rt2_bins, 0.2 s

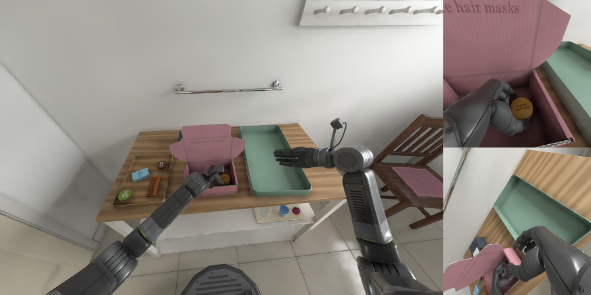R 470 -263 221, 36 89 -29, 60 -46 -65, 37, tips 15 21 124, 21 73 125, 4 73 125, -12 74 122, -28 76 109. L 507 -52 26, 9 -58 -81, -99 -15 0, 31, tips 16 -14 124, 14 -76 125, 6 -45 63, -10 -43 56, -22 -42 51. Base. Head -5 42. Camera 86 -9 633, 72 -6 -69, -9 -100 0

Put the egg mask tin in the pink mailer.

0 128 128 128 128 128 128 155 128 128 128 128 128 128 128 128 128 128 128 128 128 128 128 128 128 128 128 128 128 208 127 140 130 127 117 130 128 128 128 128 128 128 128 128 128 128 128 128 128 128
